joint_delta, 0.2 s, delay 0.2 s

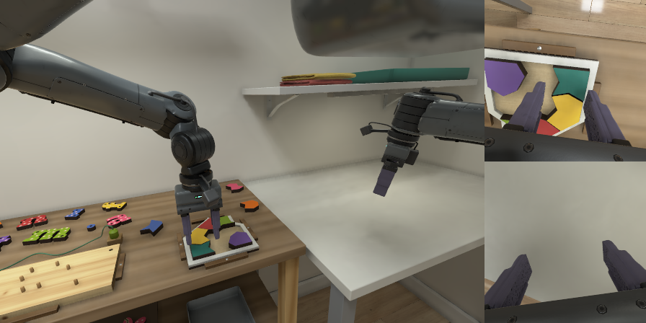R joints -39 2 -10 139 61 -90 92, 214 -245 98, 17 12 -98, 57 -82 0, 94. L joints 46 61 -91 125 -65 -39 140, 249 261 52, 1 0 -100, 7 100 0, 52. Torso joints 500. Base. Camera -221 325 365, 90 -32 -29, -35 -94 -4

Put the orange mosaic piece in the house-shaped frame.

R500503499501499499503500 L621378451461420563373515 B500500500
